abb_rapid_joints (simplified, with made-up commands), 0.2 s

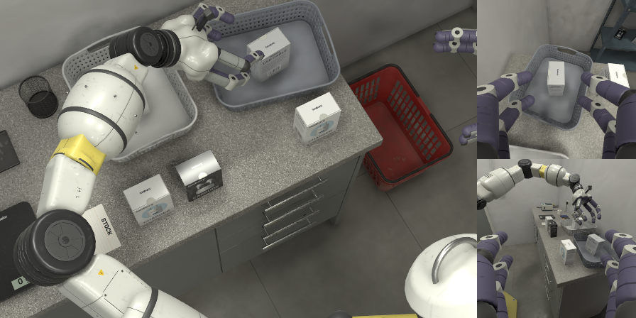R joints 53 27 -18 95 115 -84 45, 688 -118 307, -11 98 -18, 99 13 7, 202, tips 29 -117 235, 29 116 235, -29 116 235, -29 -116 235. L joints -45 132 37 85 -19 45 -149, 871 380 222, 39 -63 -67, -85 -53 0, 101, tips 29 63 234, 29 -63 235, -29 -63 234, -29 63 234. Torso joints 589. Camera -51 389 1778, 37 0 -93, -4 -100 -1
T_ROB_R: MoveAbsJ [52.6,27.2,-17.7,95.5,115.0,-83.7,45.0], v10, fine, tool0;
T_ROB_R: g_MoveTo 201.7;
T_ROB_R: Set_thumb [29.5,-116.6,234.7];
T_ROB_R: Set_index [29.5,116.4,234.7];
T_ROB_R: Set_middle [-29.5,116.4,234.7];
T_ROB_R: Set_ring [-29.5,-116.4,234.7];
T_ROB_L: MoveAbsJ [-44.7,131.7,36.6,85.3,-19.1,44.5,-149.2], v10, fine, tool0;
T_ROB_L: g_MoveTo 100.8;
T_ROB_L: Set_thumb [29.5,63.2,234.1];
T_ROB_L: Set_index [29.5,-63.2,234.6];
T_ROB_L: Set_middle [-29.5,-63.2,234.3];
T_ROB_L: Set_ring [-29.5,63.1,234.5];
Set_torso [588.7];

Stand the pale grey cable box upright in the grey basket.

Stop;
